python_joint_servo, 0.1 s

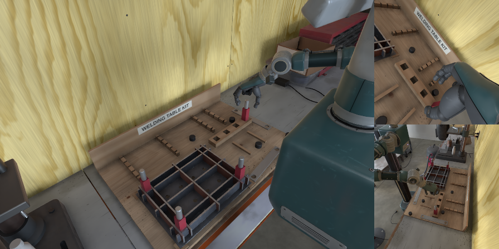R joints 76 94 -88 114 85 -42 2, 453 -372 197, 0 0 -100, 95 32 0, 58, tips 15 10 124, 24 83 125, 6 83 125, -10 40 66, -21 39 59. Torso joints 795. Base. Camera 25 371 749, 58 -53 -62, -70 -71 -6
arm.servo_j([1.328, 1.640, -1.535, 1.986, 1.478, -0.732, 0.036])
arm.gripper.move(0.058)
arm.move_thumb(0.015, 0.010, 0.124)
arm.move_index(0.024, 0.083, 0.125)
arm.move_middle(0.006, 0.083, 0.125)
arm.move_ring(-0.010, 0.040, 0.066)
arm.move_little(-0.021, 0.039, 0.059)
torso.move(0.795)
base.move(0.000, 0.000, 0.000)

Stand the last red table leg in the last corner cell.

arm.servo_j([1.316, 1.611, -1.521, 1.889, 1.407, -0.737, 0.165])
arm.move_index(0.023, 0.083, 0.125)
arm.move_little(-0.022, 0.039, 0.059)
